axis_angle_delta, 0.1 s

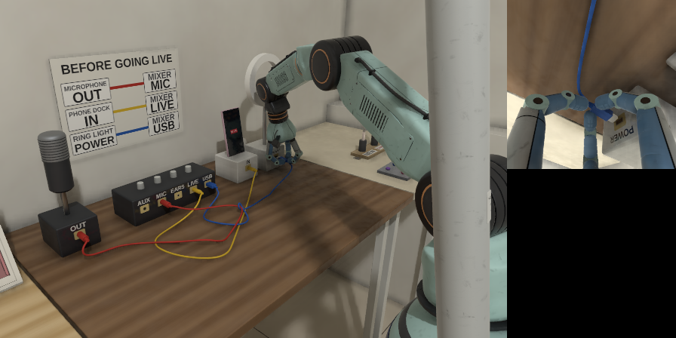R 564 -326 32, -6 -24 -97, 100 -2 -6, 13, tips 0 -13 132, 13 7 133, -14 6 133. Base. Camera -166 620 493, 63 -68 -38, -73 -68 0

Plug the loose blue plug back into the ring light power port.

position: 0.4 0.0 -0.1; gripper: 0.0; thumb: 0.0 0.5 -0.3; index: -0.9 -0.4 -0.6; middle: 1.0 -0.4 -0.6
base: 0.0 0.0 0.0
